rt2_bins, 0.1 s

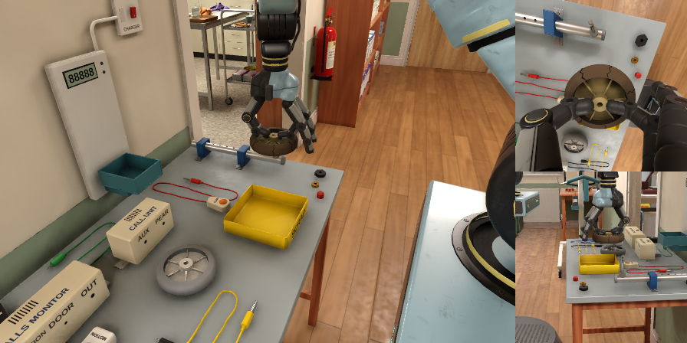R 538 -341 177, 0 -1 -100, -97 -23 0, 18, tips 0 -23 158, 30 94 177, 0 18 160, -30 95 176. Camera 194 363 563, 42 -74 -53, -88 -48 -2

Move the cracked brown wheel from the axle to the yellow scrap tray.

0 122 144 126 128 127 121 250 128 128 128 128 128 128 128 128 128 128 128 128
